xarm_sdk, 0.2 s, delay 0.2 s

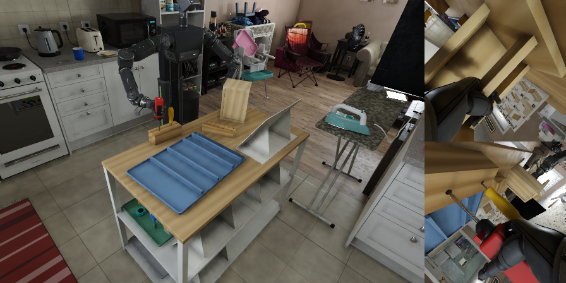R 537 -569 993, 97 -25 -8, 24 96 -13, 29, tips 11 0 106, 23 46 100, 4 38 100, -12 39 99, -25 49 90. L 622 74 934, 94 34 -1, -34 93 12, 0, tips 17 -64 75, 20 -49 101, 5 -30 73, -9 -21 61, -24 -89 85. Base. Camera 1511 -1262 1646, -54 62 -57, 72 69 7
right.set_servo_cartesian([537.5, -568.8, 992.9, -119.9, 81.1, -134.2])
right.set_gripper_position(309)
right.move_thumb(11.0, -0.1, 105.9)
right.move_index(23.0, 45.8, 99.7)
right.move_middle(3.9, 37.8, 99.5)
right.move_ring(-11.9, 39.3, 98.5)
right.move_little(-24.6, 48.8, 89.8)
left.set_servo_cartesian([622.4, 74.4, 934.2, 93.4, 82.9, 113.5])
left.set_gripper_position(0)
left.move_thumb(16.6, -64.3, 75.0)
left.move_index(19.8, -49.4, 100.8)
left.move_middle(5.0, -29.7, 73.3)
left.move_ring(-9.4, -21.3, 60.5)
left.move_little(-23.9, -89.1, 84.9)
base.move(0.0, 0.0, 0.0)

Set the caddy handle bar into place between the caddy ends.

right.set_servo_cartesian([537.9, -568.4, 982.0, -120.4, 81.0, -134.7])
right.set_gripper_position(148)
right.move_thumb(9.7, 22.8, 107.8)
right.move_index(16.3, 31.6, 92.8)
right.move_middle(4.6, 31.4, 94.8)
right.move_ring(-8.5, 31.6, 93.2)
right.move_little(-20.3, 41.5, 86.5)
left.set_servo_cartesian([622.2, 74.9, 933.8, 89.0, 83.9, 109.3])
left.move_thumb(23.7, -76.1, 51.1)
left.move_index(16.8, -35.5, 95.6)
left.move_middle(4.7, -25.1, 63.7)
left.move_ring(-9.8, -17.6, 52.8)
left.move_little(-23.9, -88.9, 85.0)
base.move(0.0, 0.2, 0.0)
